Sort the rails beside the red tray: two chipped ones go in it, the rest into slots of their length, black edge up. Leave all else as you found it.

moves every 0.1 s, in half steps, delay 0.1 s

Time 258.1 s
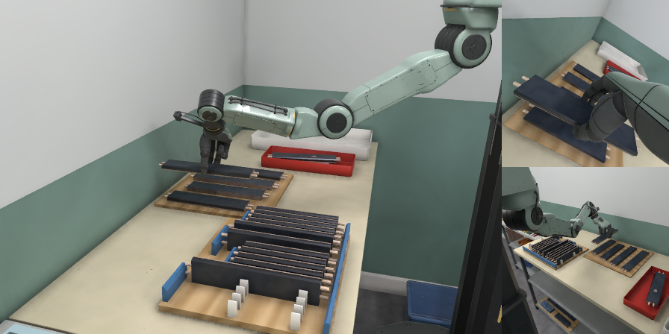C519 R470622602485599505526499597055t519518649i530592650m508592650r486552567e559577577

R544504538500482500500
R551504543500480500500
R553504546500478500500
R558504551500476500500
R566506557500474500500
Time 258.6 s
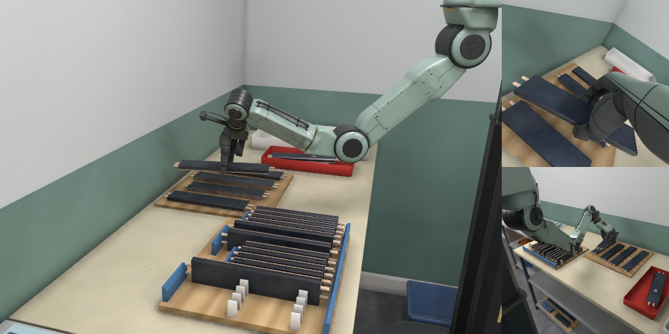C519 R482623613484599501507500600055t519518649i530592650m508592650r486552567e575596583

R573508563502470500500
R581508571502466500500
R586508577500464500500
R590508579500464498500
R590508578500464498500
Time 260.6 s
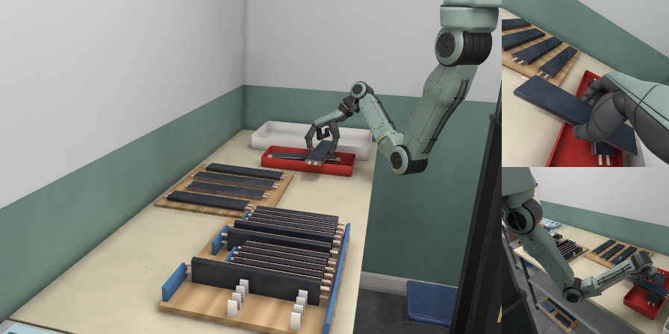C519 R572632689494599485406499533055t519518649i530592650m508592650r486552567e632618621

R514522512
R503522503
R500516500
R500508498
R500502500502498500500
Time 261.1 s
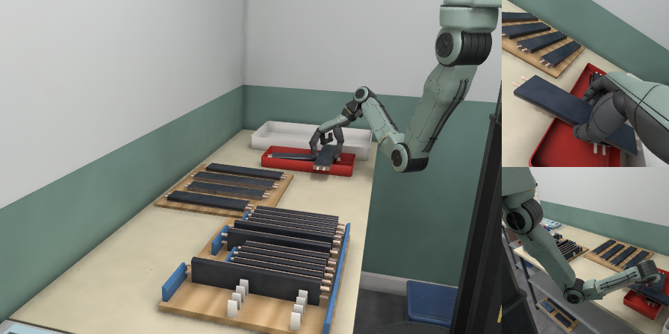C519 R577638693495599485404500528055t519518649i530592650m508592650r486552567e634617623

hold
R500498500500500500500
hold
hold
Rt500512499i500493499m499494499
R500500498500498500500t500503500i500498500m500498500
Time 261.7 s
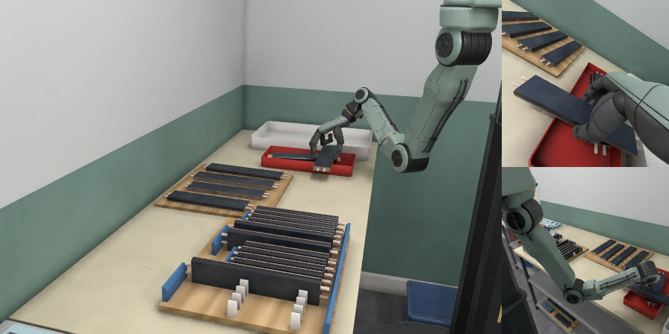C519 R577639693495599485404500528055t519518649i530592650m508592650r486552567e634617623

R500498498505498503500t500499500i500501500m500501500
R503494497511500507500
R507492496514502518500i500501500m500501500
R510494494517502531500t500499500i500501500m500501500
R512498493522500538500t500497500i500504500m500504500
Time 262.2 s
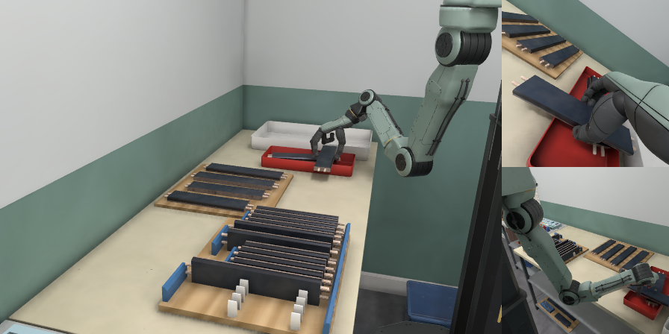C519 R577638692485599494405487527059t519516649i531594650m508594650r486552567e636619618

R516502494520502538500t500495500i500506500m500506500r500498504
R511502497511502523500t500498500i500504500m500504500r500498506
Rr500499506
Rr500499507
R500502500500500500500r500499506
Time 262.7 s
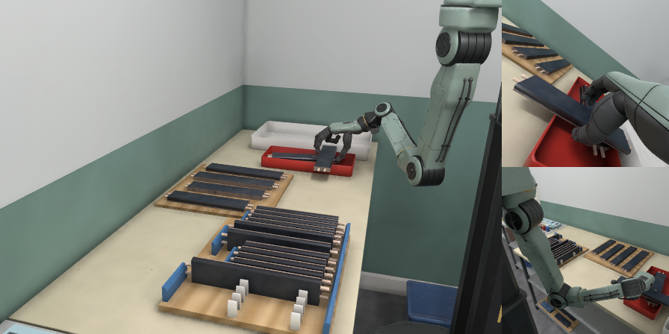C519 R578637692464593505410464525067t519513649i531599650m508599650r487550573e642623606

Rr500498505
R502500499501500502500t501502500i500499500m500498500r500499503
R511504497508502516500t501506500i500495500m500494500
R520508495515502530500t500509500i500492500m500491500
R522510493516502537500t500510500i500490500m500494500
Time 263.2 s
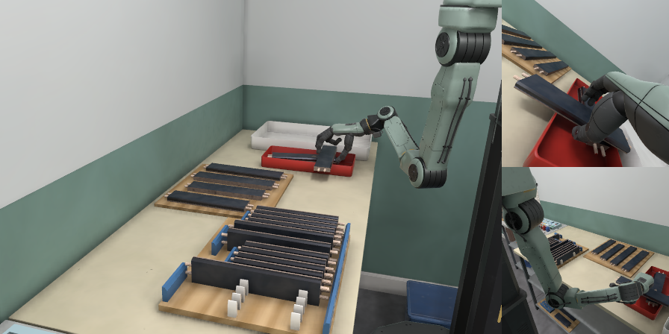C519 R580638692457590510414456524060t520517649i531596650m508595650r487548580e643624604

R520514495513502538500t500504500i500495500m500494500
R511516497510500535500t500503500i500496500m500496500
R504516499509500531500t500500499m500498499
R496514501506500524500t500507499i500494499m500496499r500500498
R489510502504500517500t500502500i500499500m500499500r500500501
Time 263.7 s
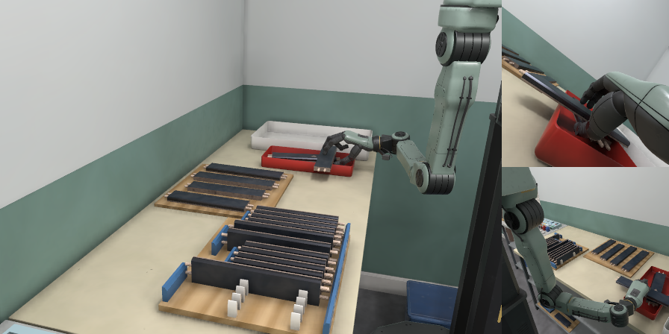C519 R582640691432571519432429518045t520524649i531587650m508588650r487548580e646625594

R487504503502500511500t500503500i500498500m500498500r500500499
R489496503t500498500i500502500m500501500r500500501
R493478502t500499500
R496460501
R494452501
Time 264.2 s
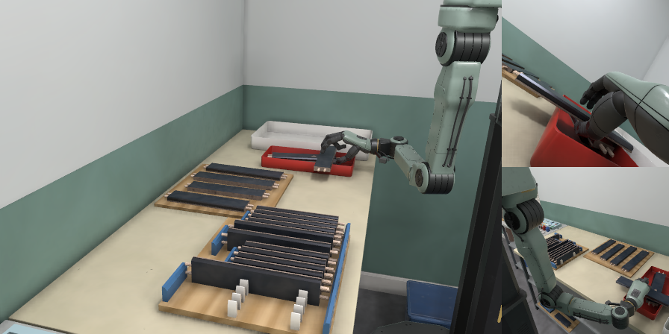C519 R579639692426564520438423517041t520526648i531586650m508586650r487548580e645625595

R489454502
R485460504499500496500
R480468505498500489500
R476480506494500474500
R476492506490500458500
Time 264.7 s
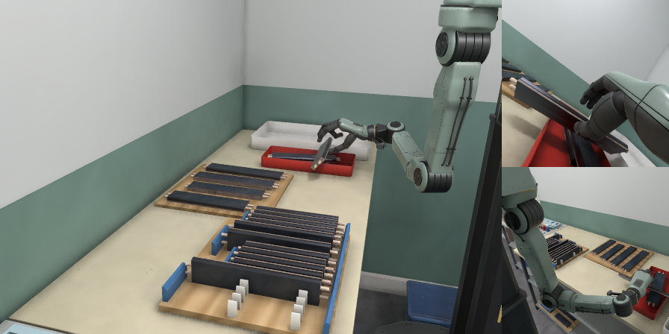C519 R575628693431570519433428518043t519525648i531586650m508587650r487548580e645625597

R474496506486500449500
R473498508485500445500
R473500508485500443500
R471504509486500441500
R469504509485500443500
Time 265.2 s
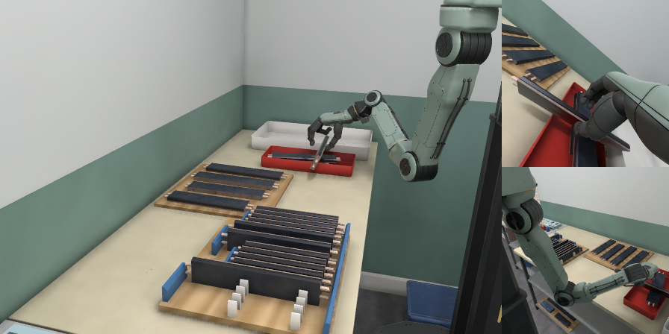C519 R570629694474596507407473525042t520525648i531586650m508587650r487548580e638621613

R476500506489500460500
R487498503495500480500
R496498501500500492500
R500500500500500498500
hold
